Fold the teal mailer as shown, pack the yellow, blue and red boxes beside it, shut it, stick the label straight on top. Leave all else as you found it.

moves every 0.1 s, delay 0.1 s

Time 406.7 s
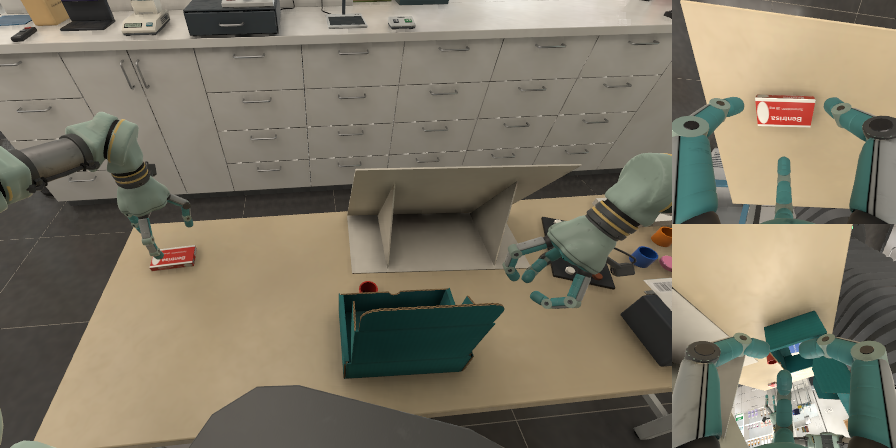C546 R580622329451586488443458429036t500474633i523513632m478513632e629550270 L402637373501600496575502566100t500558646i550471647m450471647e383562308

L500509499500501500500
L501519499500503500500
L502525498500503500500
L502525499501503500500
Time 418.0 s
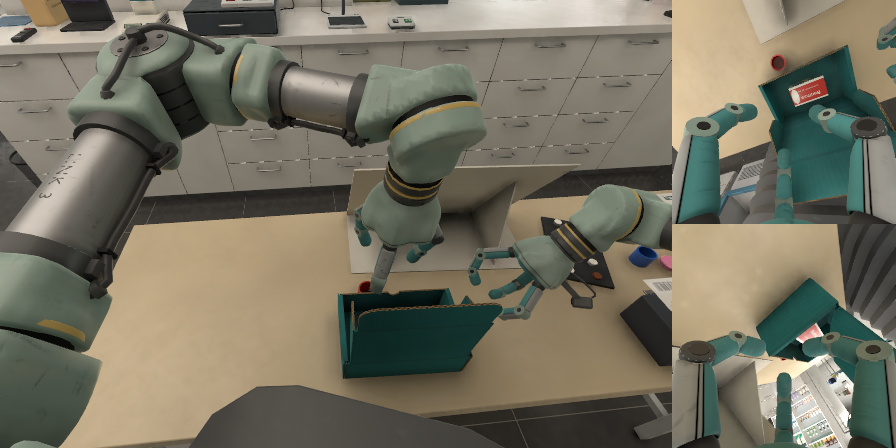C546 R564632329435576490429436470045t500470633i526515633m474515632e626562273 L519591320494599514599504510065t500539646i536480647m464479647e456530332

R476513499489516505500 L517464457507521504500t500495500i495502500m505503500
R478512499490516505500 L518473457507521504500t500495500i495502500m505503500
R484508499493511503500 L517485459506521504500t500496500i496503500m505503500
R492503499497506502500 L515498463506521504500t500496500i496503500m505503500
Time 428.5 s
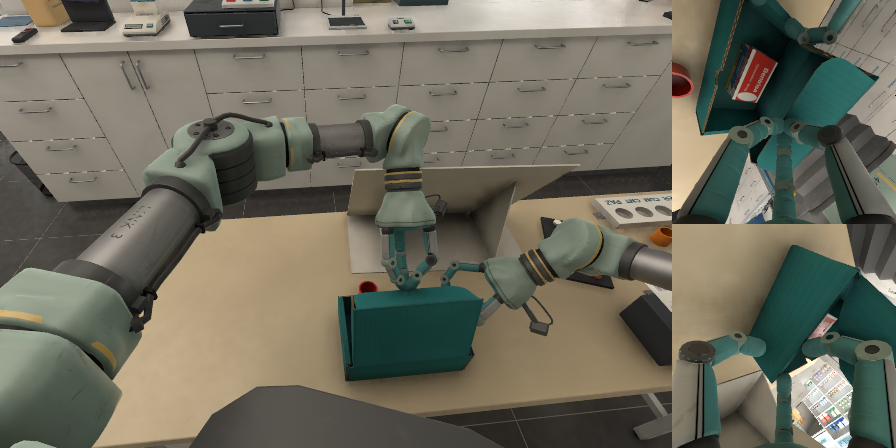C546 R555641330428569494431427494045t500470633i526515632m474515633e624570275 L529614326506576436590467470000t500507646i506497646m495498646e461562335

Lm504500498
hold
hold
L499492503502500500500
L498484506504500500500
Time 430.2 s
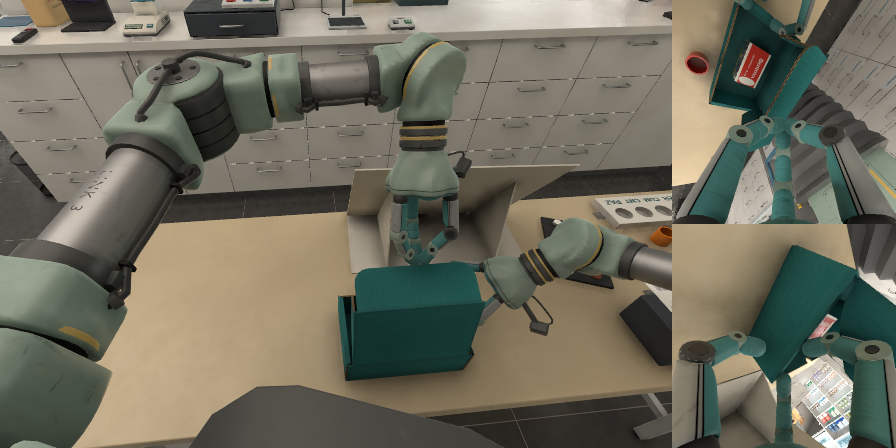C546 R555641330428569494431427494045t500470633i526515632m473515633e623570276 L529591323504588453590476464000t500508646i507497646m495496646e458543335

L499488501t500498499
hold
Rm497493501 Lm504502498
Li496502498
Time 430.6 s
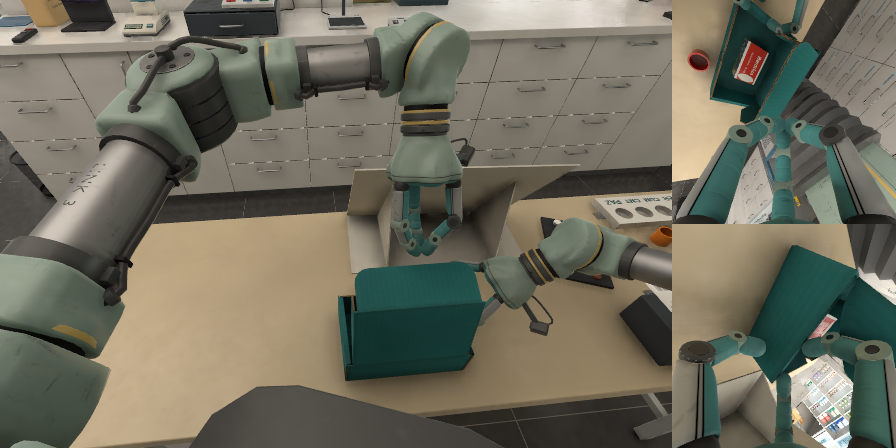C546 R555641330428569494431427494045t500470633i526515632m474515633e623570276 L529587323504588453590476464000t500508646i507497646m494496647e458541334

hold
L500500499501500500500t500498499m504501498
R501506497m497493500 L500503495508500501500t500506500i503498500m496497500
R501504497 L501507490516500501500t500518501i517490501m482489501e500498500
R500502497 L500509486521500502500t500527501i525485501m474484501
R500500498500500500500 L501509485522500502500t500523500i522486500m477487500
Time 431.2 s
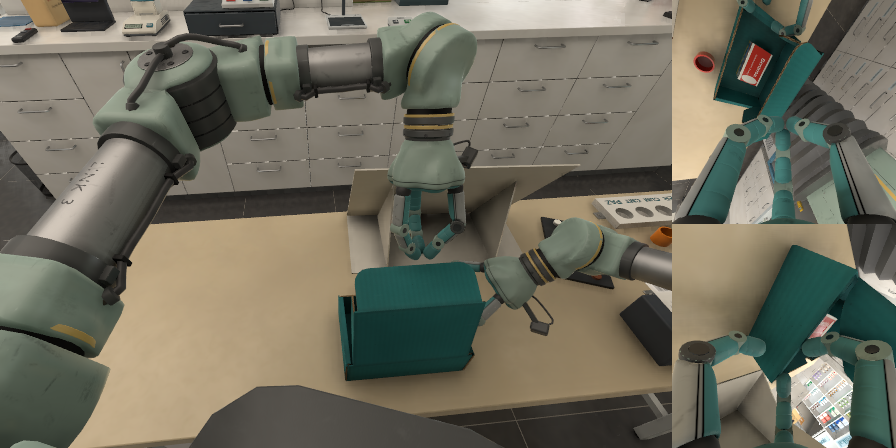C546 R555641330428569494431428494044t500470633i526514633m473514633e624570275 L529590321503593464590482461021t500520647i516492647m485490647e458540334

R501499498500500504500 L501509485522500502500
R502498499499499509500i505497502m498496500 L501509485523500502500
R502498499499499512500m498497500 L500510485523500502500t500501500m498500500
R501497499499498513500 L501510485523500502500
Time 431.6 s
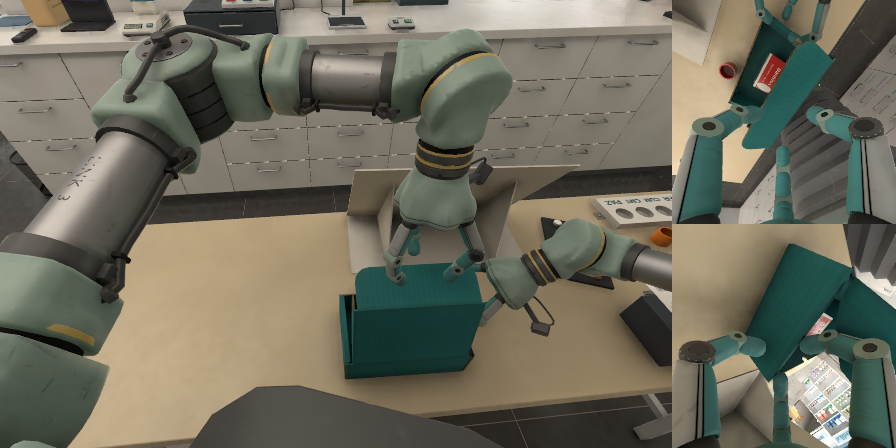C546 R555640330424564493436423495045t500470633i529511634m472510633e624573274 L529594317501600491591496458061t500538646i533481646m467480647e461535333

R500497499500499509500i502499500m500501500 L500510485522500502500
R499497499i501499499m501502500 L500510485522500502500
Ri497503498m502504500 L499510485522500502500t500499500i499500500m501501499
Ri498501498m502504500 L500510485523500502500
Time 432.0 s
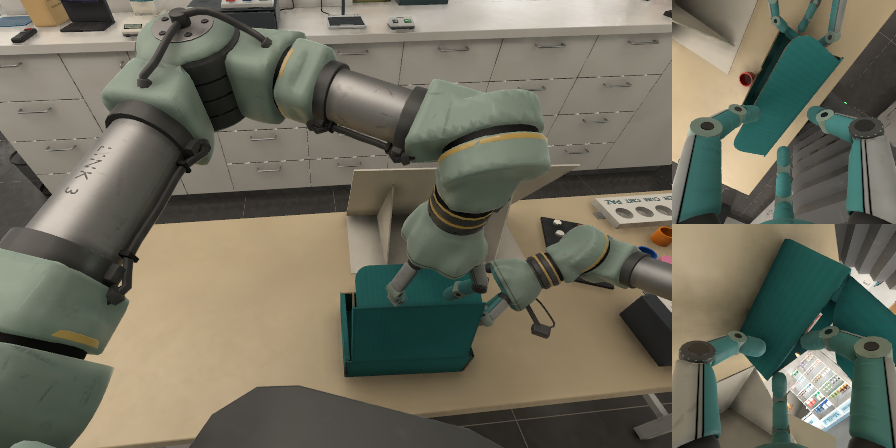C546 R555640330418556492444417494046t500470633i531510634m472511633e623576273 L530598313498598519591510459061t500538646i533481646m467480647e469530329

Ri496504499 L500511485523500502500m500501500
L500510486521500502500
L499507490514500501500
L499503495507500500500
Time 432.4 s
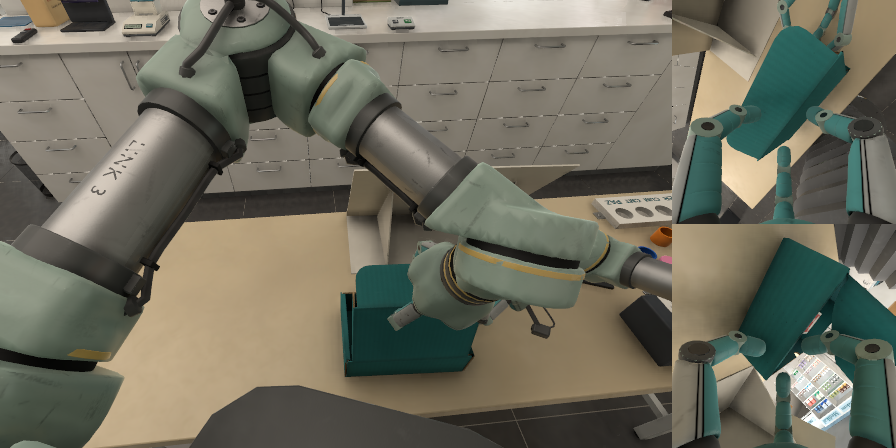C546 R555640330418556492444417494045t500470633i527515633m474514633e623576274 L530601309495589544590523464059t500537646i533481646m467481647e482526324

hold
hold
hold
hold
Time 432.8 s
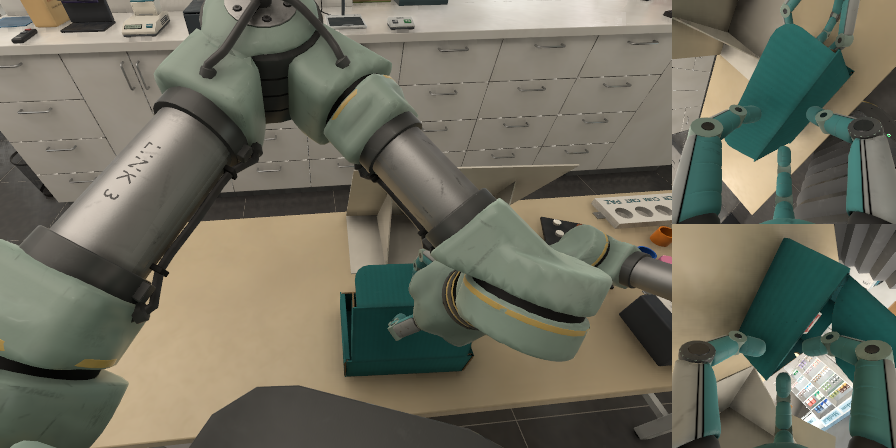C546 R555640330418556492444417494045t500470633i526515633m474514633e623576274 L530602308496588547590524464059t500537646i533481646m467481647e483525323

hold
hold
hold
L498498498
hold
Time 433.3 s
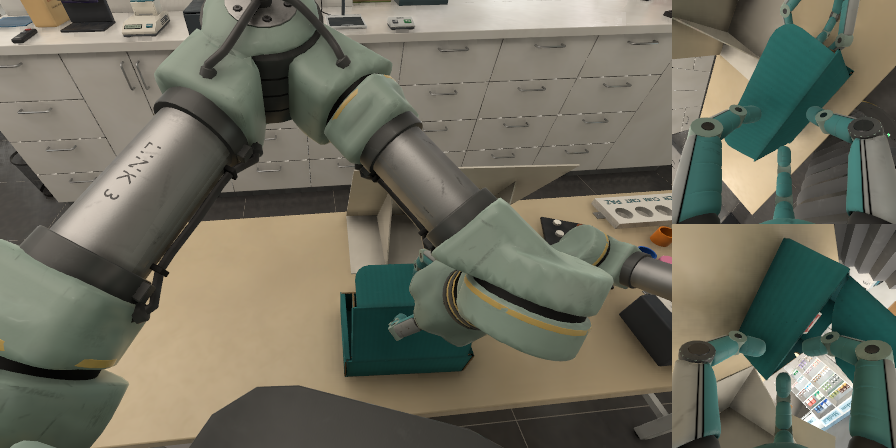C546 R555640330418556492444417494045t500470633i526515633m474514633e623576274 L530602308496588547590524464059t500537646i533481646m467481647e483525323

hold
hold
R501499498500503500500 L498501500501501500500
R502500498500506500500 L498502501503501500500
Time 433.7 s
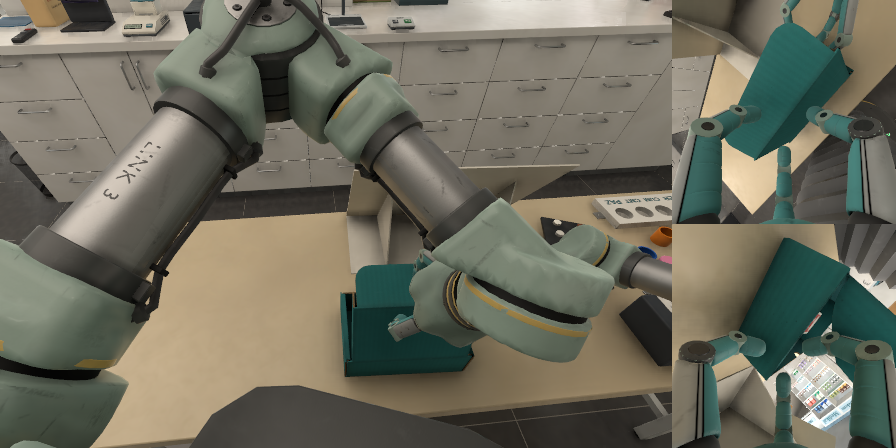C546 R555640330418556493444417494045t500470633i526515633m474514633e623576273 L530602308496588548590524464059t500537646i533481646m467481647e483525323

R502500498500506500500 L498503502503502500500
L498503502504502500500
R499500499 L498503502503503501500
R499502499 L498503502504503500500e502504500
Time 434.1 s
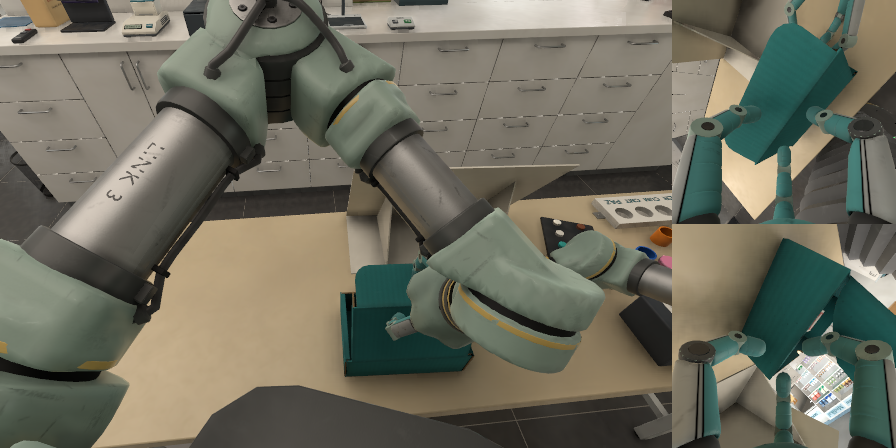C546 R556640330417556497444417498045t500470633i526515633m474514633e624576271 L530603309497586551589526463059t500537646i533481646m467481647e484525323

R499504499 L498503502503503500500
R499504499 L497504502503502500500
R498504499
R498506498m500499500 L498501502500500500500
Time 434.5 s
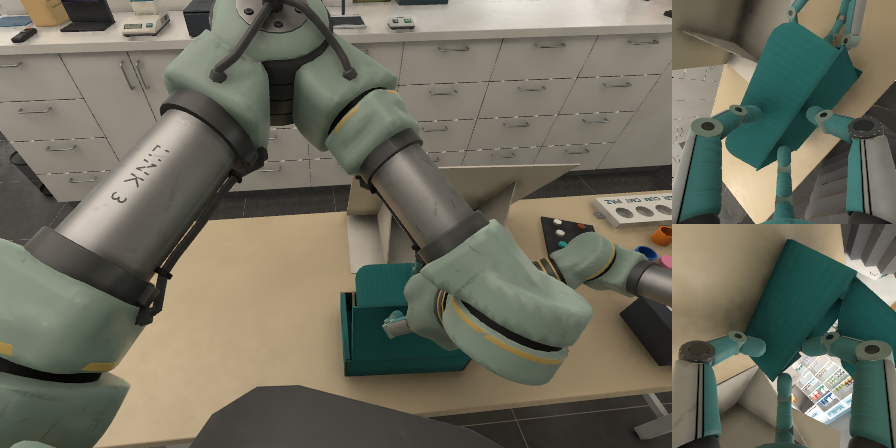C546 R556641330417556497444417497045t500470633i526515633m474517632e624577271 L529605310498584554588527461059t500537646i533481646m467481647e485526322

R498507498 L499503508493500500500
R498508498 L498506516486500499500
Rm500497500 L498507520481500499500
Ri501496500m500496500 L497506519479500499500
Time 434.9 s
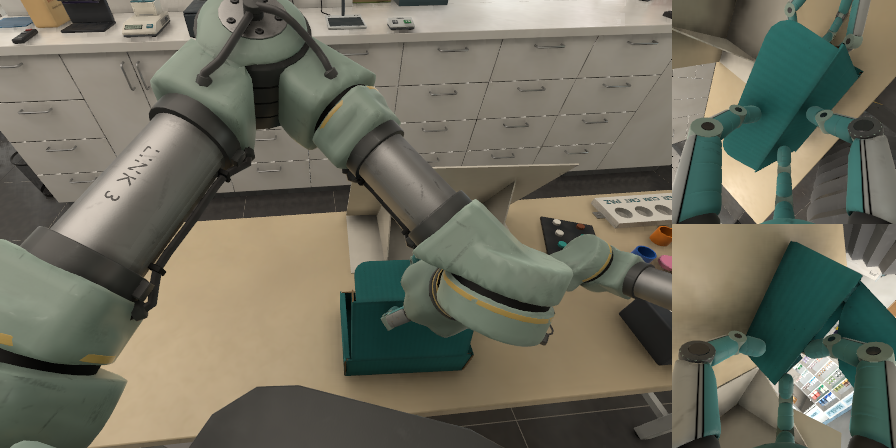C546 R556642330417555497445417497047t500470633i526519632m474519633e624578272 L529607315498590543588522458059t500537646i533481646m467481647e476530328

Rm500495500 L498506516479500499500
Ri500495500m500494500 L499506514479500499500
Ri500494500 L499507513479500498500
Ri501493500m500493500 L499508513479500498500
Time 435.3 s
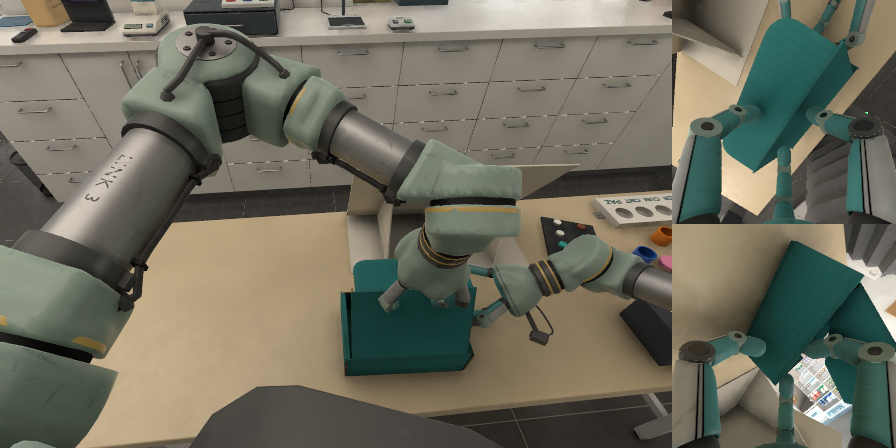C546 R556642330417555497445417497047t500470633i526518632m474518632e624578272 L529609320499598518588509454060t500537646i533480646m467481647e465538333

Rm500492500 L498510514479500499500
Ri501492501 L498511513479500499500i499501500
Rm499492500 L499512512479500499500
Ri500492501m499492500 L499514510480500499500
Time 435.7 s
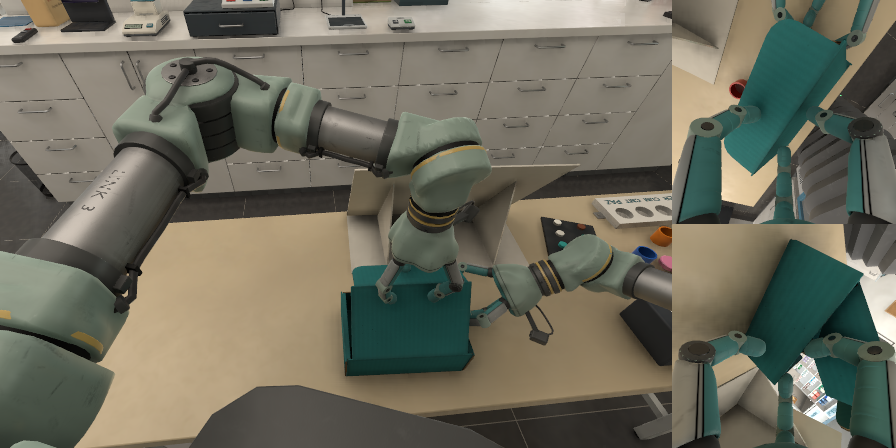C546 R556642330417555497445417497046t500470633i526517632m474517632e624578272 L529613324500600492588496453059t500537646i533481646m467481647e460546335

Rm499492500 L499515507484500499500i499501501
Ri501492501m499492500 L499516503488500499500
Rm499492500 L499516501490500500500i500502501
L499516501491500500500
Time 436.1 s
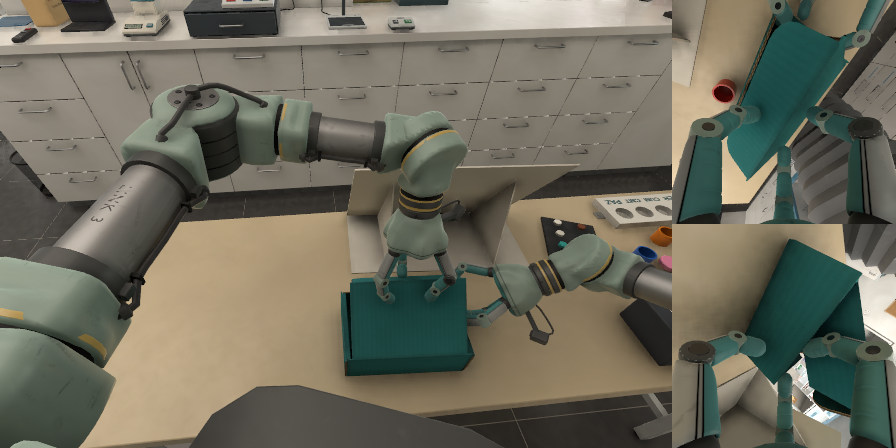C546 R556642330417555497445417497045t500470633i526516632m474516633e624578272 L529618326501597475588487455060t500537646i533480647m467481647e459553335

Rm499492500 L499516504489500500500
Ri501492501 L499515505488501500500
Ri501492500m498491499 L499511504491501500500i498502500
hold
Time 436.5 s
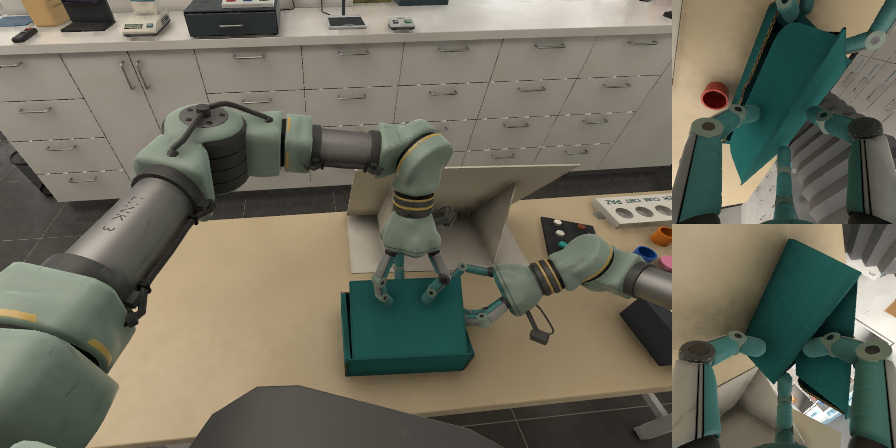C546 R556642330417555497445417497045t500470633i526516633m474516633e624578272 L529623328502593463588481457060t500537646i534481647m467481647e460558335

L499502498498500500500i498502499
Ri501492500
hold
Li498502500
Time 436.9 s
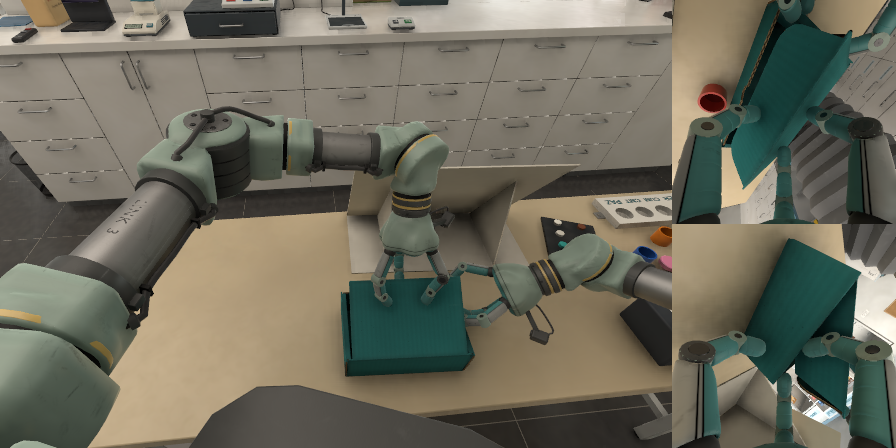C546 R556642330417555497445417497045t500470633i526515632m474515633e624578272 L529624328502592462588480457060t500537646i533481646m467481647e460559335

L499503499498500500500
L499506500496500500500
L499508501494500500500
L499509501495500501500i498502500
Rm497492499 L499510501496500501500i497502500m501499500
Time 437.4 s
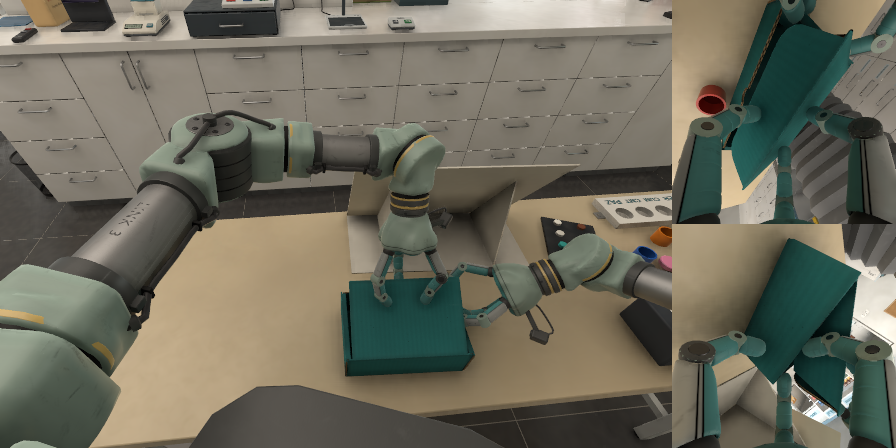C546 R556642330417555497445417497044t500470633i526515632m474515633e624578272 L529625328502590457588478458059t500537646i533481646m467482647e461561335

L499510500
L499507499498501500500
hold
Lm503498500
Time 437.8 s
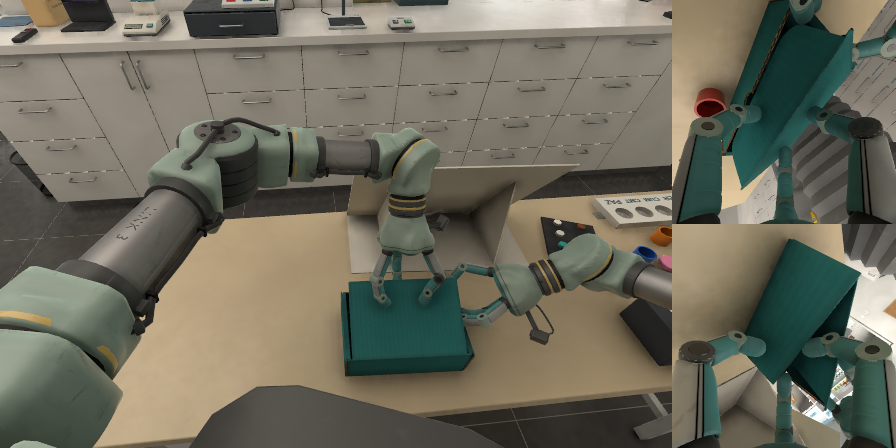C546 R556642330417555497445416497044t500470633i526515633m474515633e624578272 L529628329502589454588477459060t500537646i533482646m466483647e462562334

Rm498491499 Li497501501m504497500
Lt500500501
Ri502492501
R500505499 Li498501500m505496500
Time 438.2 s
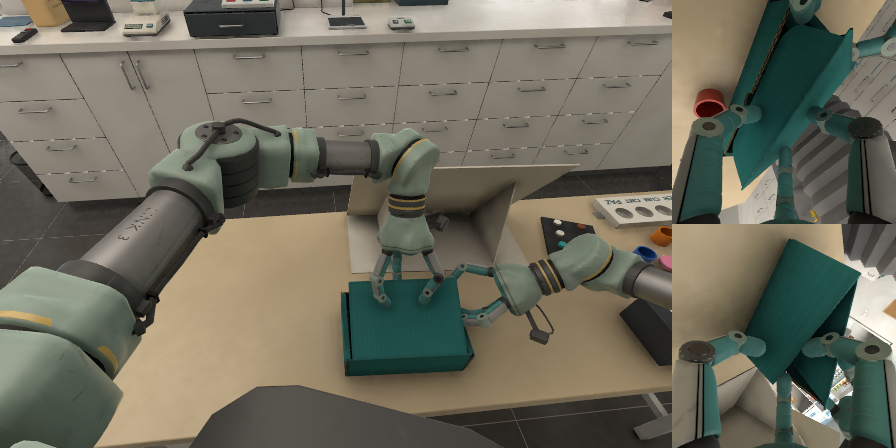C546 R556642330416555496445416497044t500470633i526515633m474515633e624578272 L529628329502589454588477459060t500538647i532482647m466483647e462562334

R500504499
R500502499i503492500
R501501499 Lm505496500
R503500499
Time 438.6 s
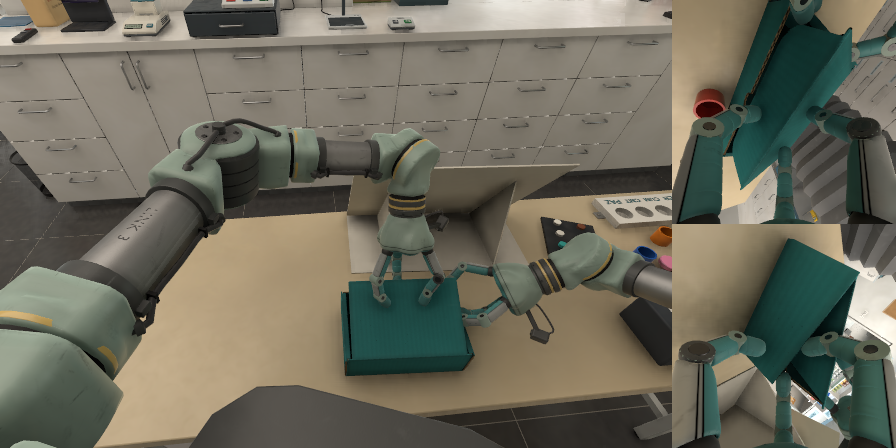C546 R556641330417555496445417497043t500470633i526514633m474514633e624577272 L529628329502589454588477459060t500538647i533482647m466482646e462562334

R505501499m497494499 L499503498502500500500m506496500
R507500499i503495499m497495498 L499504499509499500500t500500499i497500499
R509500499 L498505500516499501500m506495500
R512499499i501496498m498495498 L498505500521499501500
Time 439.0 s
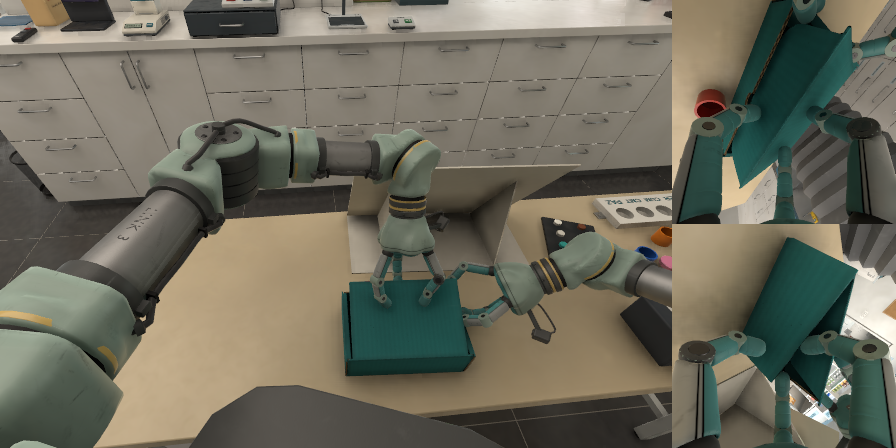C546 R556641330417555496445417497045t500470633i527513634m473513633e625577271 L529628329502591458588479458059t500538647i534481647m468483646e461561334

R515498499 L498505500522500501500
R517496500i500497498m499497499 L499507501520500501500
R517493500i499497497m499497499 L498510502518500501500m500495501
R518485501 L498513503516500501500i496501499m499494501
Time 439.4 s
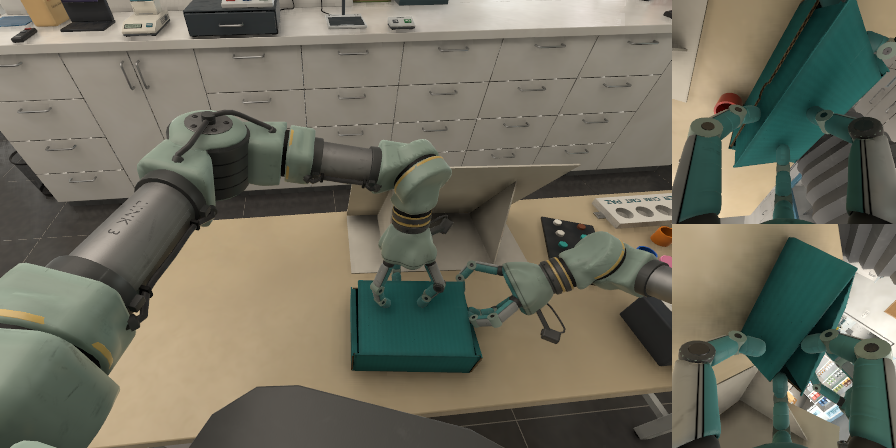C546 R561640330417556497444417497045t500470633i529512634m472510632e626576270 L529631331501598482589491455056t500538646i533481647m472483645e460558335

R520476501i498498497m501501500 L496515502515500501500m497493501e502507499
R522469501i498499496m502504501 L495516500511500501500t500496500m497494501e503510499
R522467501m502505501 L494516499506500502500i494504499m505505500e503510499
R513479500i499504500m502506501 L498509499t500495499i494505498m506508498
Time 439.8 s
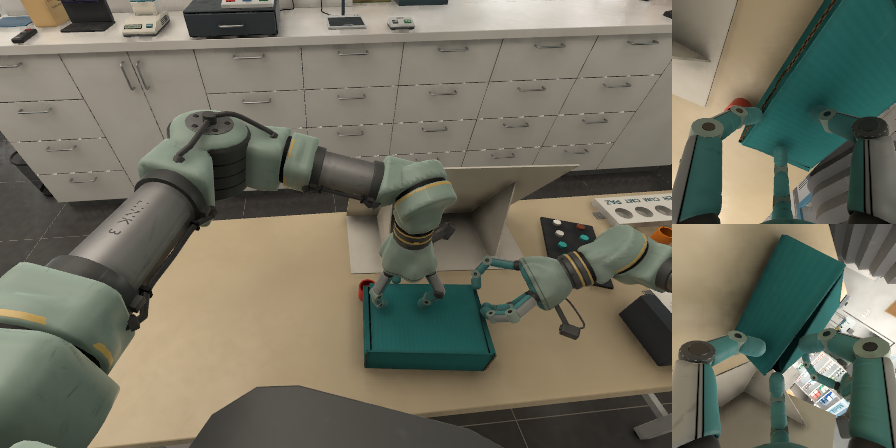C546 R568633331417556498444417497043t500470633i527510631m473511632e628571268 L529636332501600497589498455057t500538646i530482646m471478646e459561335

R506490499i499505502 L499504499t500500501i504499501m497502500
Ri500504502 Lt500501501m493500501
Lt500502501i507497503m491498502
L499503498i508497503m493499501
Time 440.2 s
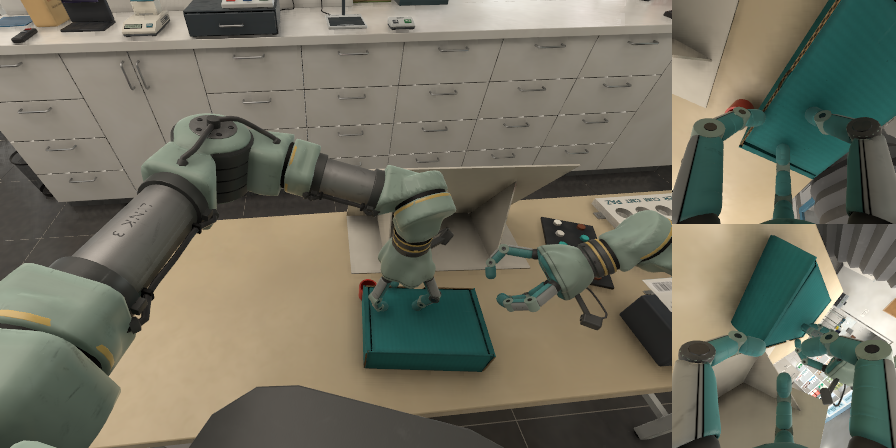C546 R571629331417556497444417497044t500470633i526515632m474515633e629569267 L529636332500600498589499454053t500536647i528483644m469482646e460560335

Li509497503
Li510496504m496499501
Li511496504
Li512496504
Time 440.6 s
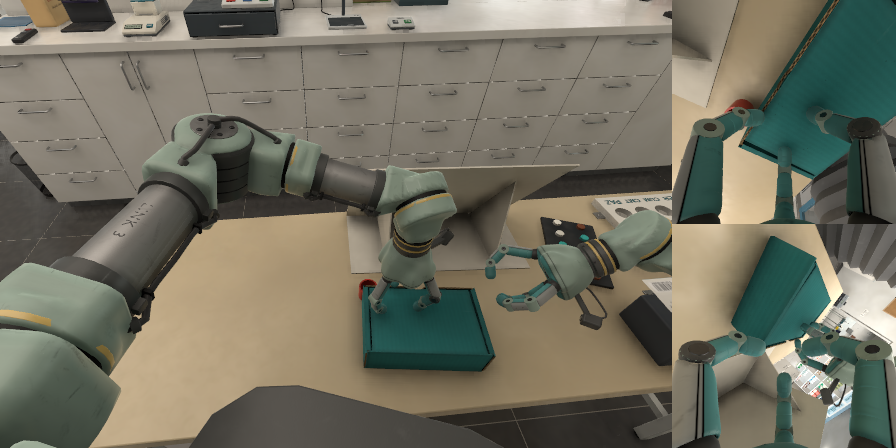C546 R571629331417556497444417497044t500470633i526515633m474515633e629570268 L529636332500600499589499454057t500538647i528482645m466482647e460560335

Li512496503m498499500
Li512496503m499499500
Li512496503
Li512497503m500499500
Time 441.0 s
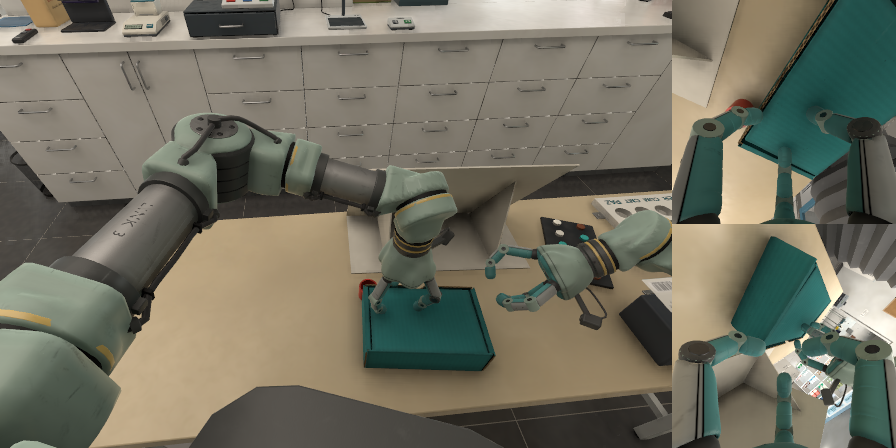C546 R571630331417556497444417497044t500470633i526515633m474515633e629570268 L529636332500600499589499454059t500538647i530481646m466481647e460560335

Li513497503
hold
R499499500 Lm500499501
Li512497503
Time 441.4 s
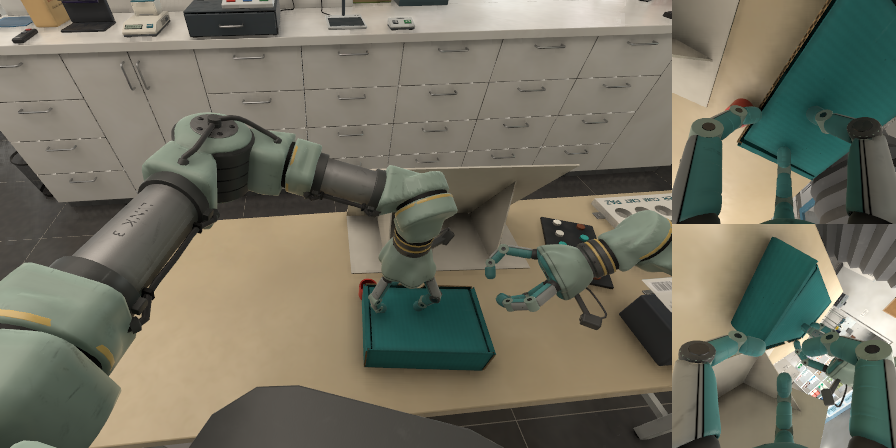C546 R571630331417556497444417497044t500470633i526515633m474515633e629570268 L529636332500600499589500454060t500538647i532481646m467481646e460560335

hold
hold
Li512498502
R500497498500499499500t500506500i496498500m504497500 Lm499500500
R503491489503495495500 L498502499
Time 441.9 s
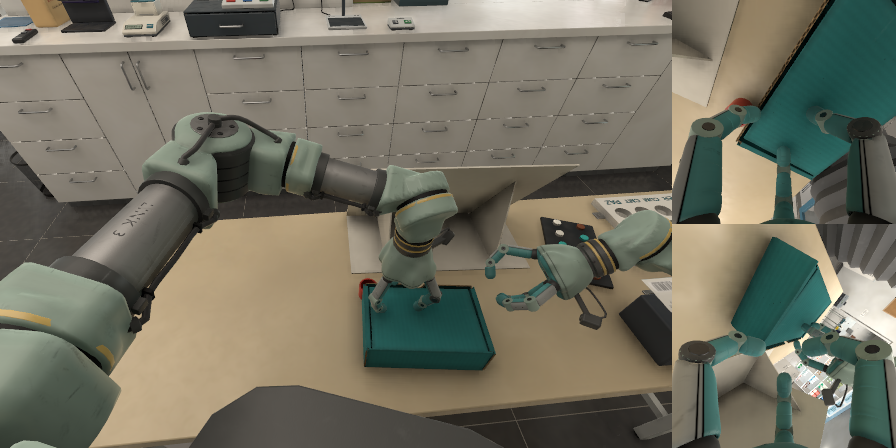C546 R571630331417556497444417497044t500470633i526515633m474515633e629570268 L529636332500600499589500454060t500538647i533480647m467481647e461560335

R506484480506490491500t500505500i495498500m504497500 L498498499
R509479474508487488500t500504500i496498500m504498500 L499490499i511498502m499500501
R509477472508486487500i496498500m504498500 L499481499i501500500
R509477471508485487500t500503500i496497500m504498500e509470488 L499472499i492502498m501501500
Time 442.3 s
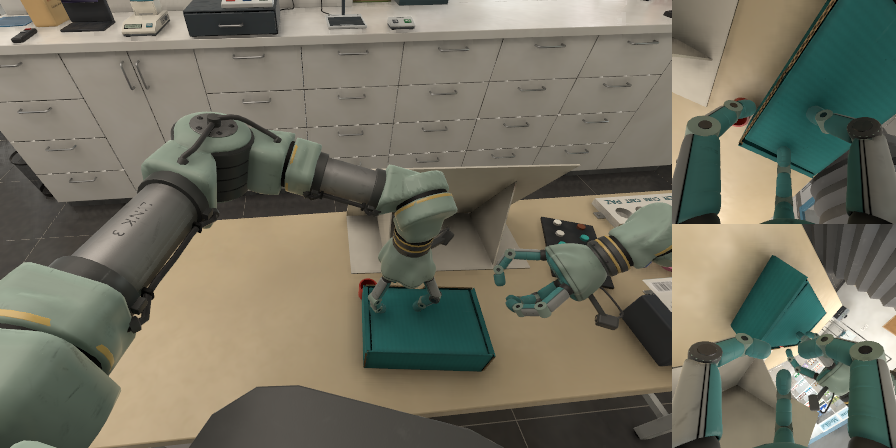C546 R574625324424565492436424485031t500477633i521512633m479512633e633561262 L529634332500600498589499454067t500538647i543479649m466481647e460558334

R508477471508485487500t500503500i496497500m504498500 L500473498499499499500i490502498
R509478471508485486500t500503500i496497500m504498500 L505481498495494496500
R509478472508486486500t500504500i495498500m504497500 L511489498490489493500
R509478473508485487500t500504500i495498500m504497500 L514495498487486490500
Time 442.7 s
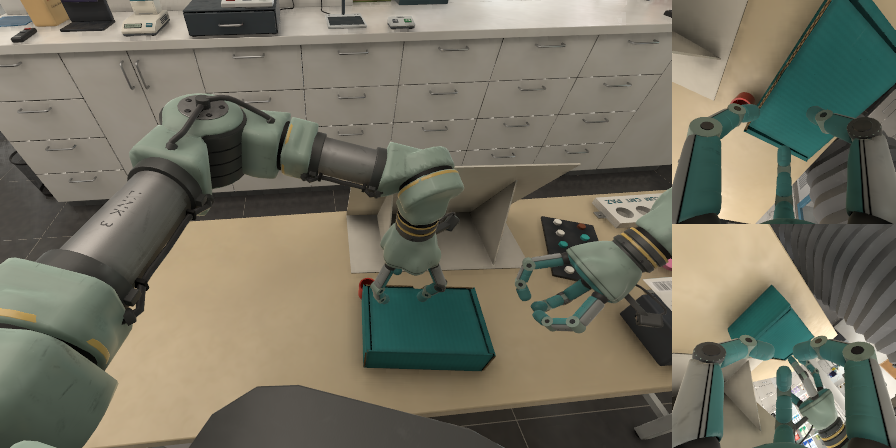C546 R578617314438578487429438466022t500480633i516509633m484509633e636551256 L530626332503600495591496458060t500538647i534481647m467481647e458555335

R509478473508485487500t500504500i495498500m504497500 L515496498486485489500
R509478472508485487500t500504500i496497500m505498500 L515496498487484489500
R508478471508486487500t500505500i496497500m505498500 L516495498487484489500
R508478471508486487500t500505500i496497500m505498500 L516495497486484490500
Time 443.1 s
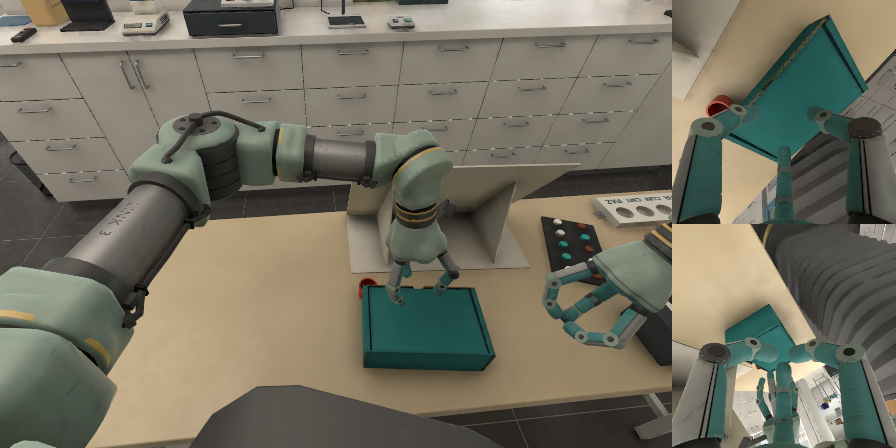C546 R582610304454588486429454447010t500486633i511506633m489506633e639544248 L536625331518596480595478478060t500538647i533481647m467481647e455563334

R508478471508486487500t500505500i495497500m505497500 L516496497486485489500
R509478471508485487500t500505500i495497500m505497500 L515496497486485489500
R508480474507486488500t500505500 L515496497487484489500
R505487483505491491500t500502499i497499498m502499498 L515496497487484490500
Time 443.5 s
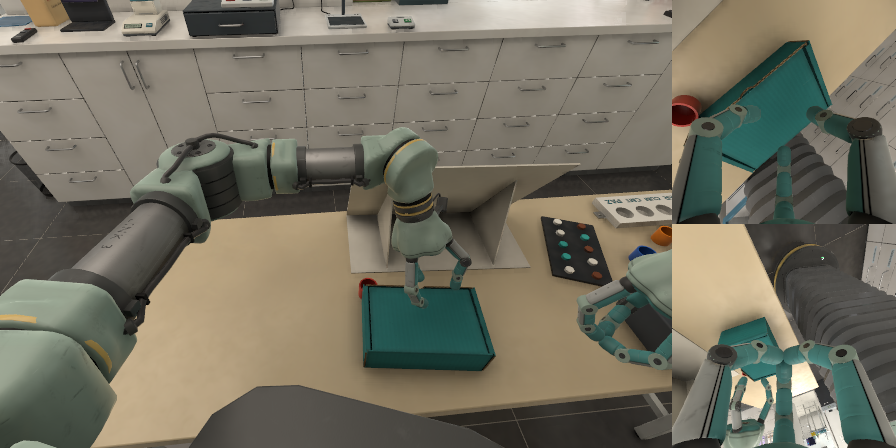C546 R586603294471595489434472431000t500491634i507503634m493504634e640539240 L543623330535589469593464501060t500538647i533481647m467481647e453572334

R501494492t500504497i495497496m505497496 L515496497487484490500
R499498497500499499500i494497496 L515497497486485489500
L516497497486485489500
L516497496486484489500
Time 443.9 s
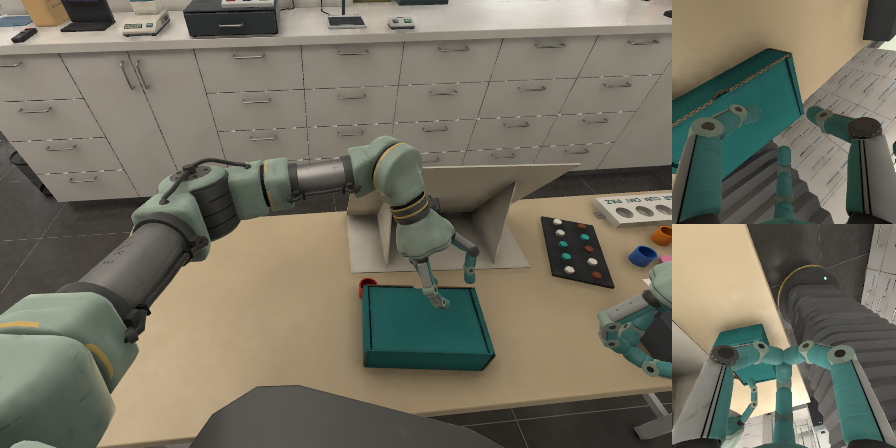C546 R588601291477597491436478426000t500492633i507503634m493504634e641538238 L549622329552577463585455526060t500538647i533481647m467481647e451581331

L515496496487484489500
L515496495487484489500
L515496496487484489500
L516496496486485489500
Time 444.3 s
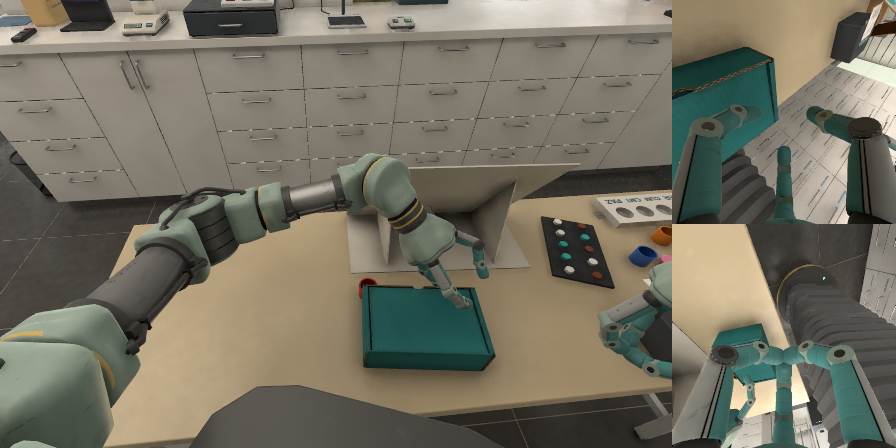C546 R588601291477597491436477426000t500492633i506503634m493504634e641538238 L556620328568563464572451549060t500538647i533481647m467481647e448592327

L516496496486485489500
R499499500 L516496496486485489500
L514496495488485490500
L509497496492490493500
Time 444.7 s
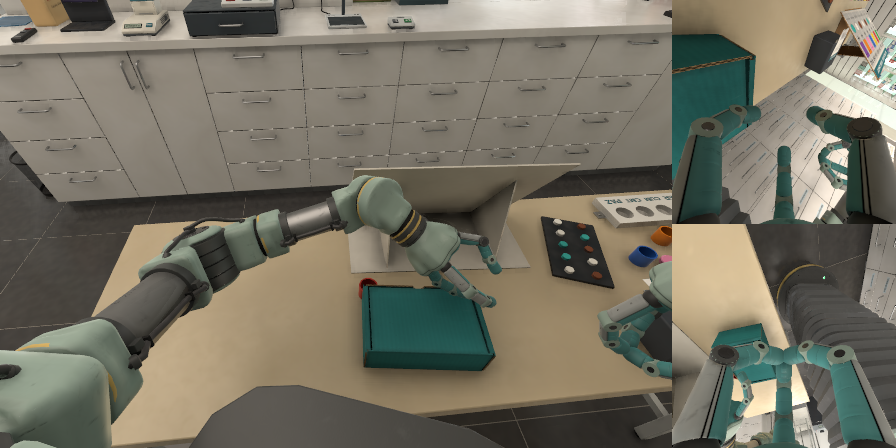C546 R588601291477597490436477426000t500492633i506503634m493504634e641538238 L563619327582547468554453570060t500538647i533481647m467481647e448603322

L503498497496495497500
L500498499
hold
Rt500503498
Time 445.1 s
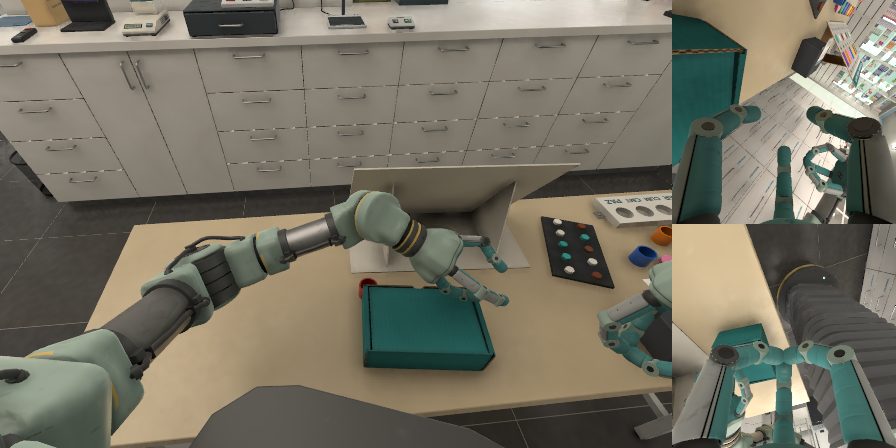C546 R588601291477597491436477426000t500492633i506503634m493504634e641538239 L565619327586542471547455576060t500538647i533481647m467481647e448605320

Ri495498497
B501495502
B503486504
B506477507
B508468510
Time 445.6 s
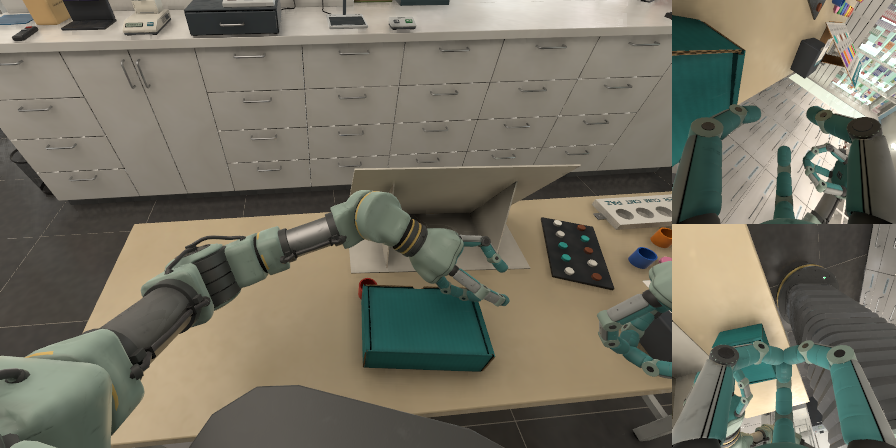C546 R588600291477597491436478426000t500492633i506503634m493504634e644538239 L565618327586542471547455576060t500538647i533481647m467481647e452605320

B509460512
B511452514
B513447516
B514443518
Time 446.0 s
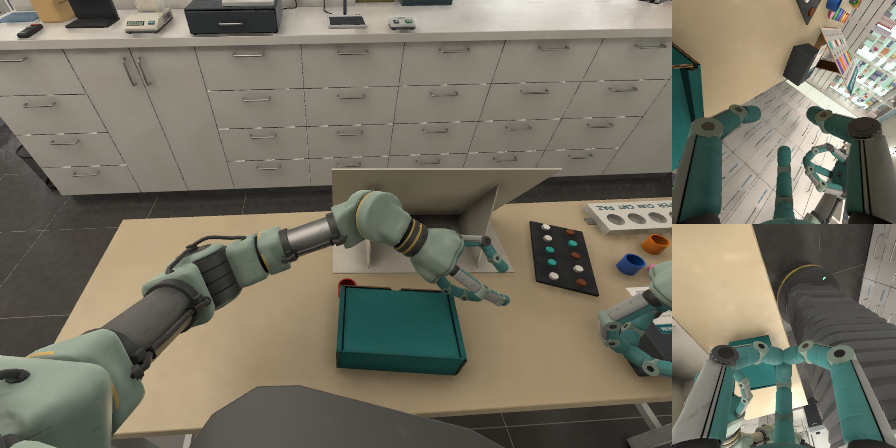C546 R588601291477597490436477426000t500492633i506503634m493504634e644538240 L565618327586542471547455576060t500538647i533481647m467481647e451605320

B514440518
B515438519
Rt500502498 B515438519
B514440519
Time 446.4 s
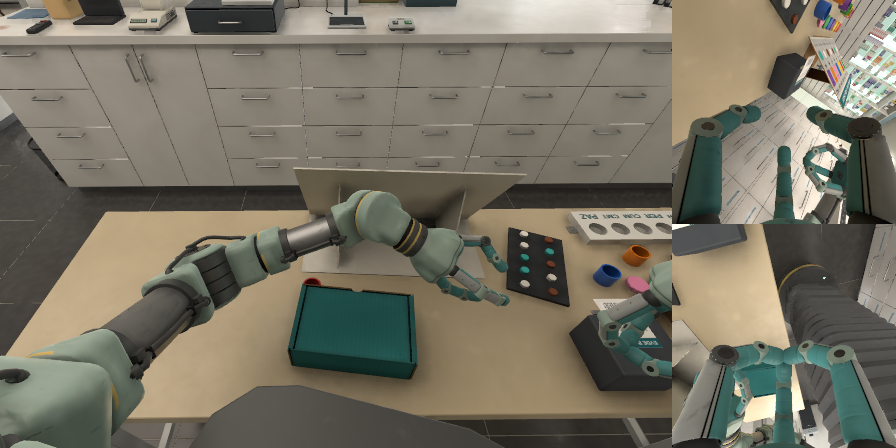C546 R588601291477597491436477426000t500492633i506503634m493504634e644538240 L565619327586542471547455576060t500538647i533481647m467481647e451605320

B513443517
B513447516
B512453514
Ri495499497 B510460513
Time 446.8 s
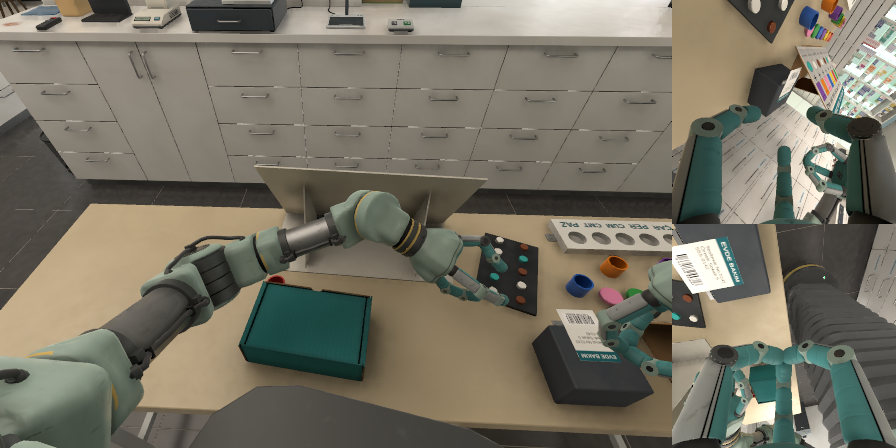C546 R587601291477597491436477426000t500492633i506503634m493504634e642538240 L564619327586542471547455576060t500538647i533481647m467481647e449605320

B507468510
B505476507
B503486504
hold
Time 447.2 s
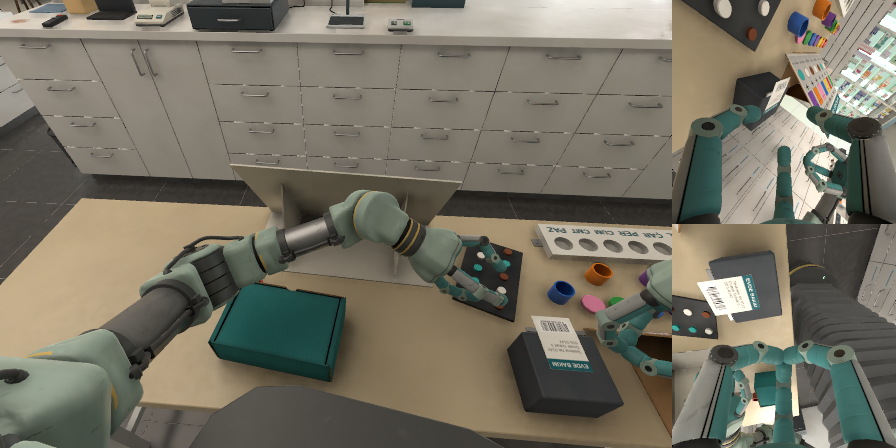C546 R587601291476597490436477426000t500492633i506503634m493504634e640538239 L563619327586542471547455576060t500538647i533481647m467481647e446605320

hold
hold
hold
hold
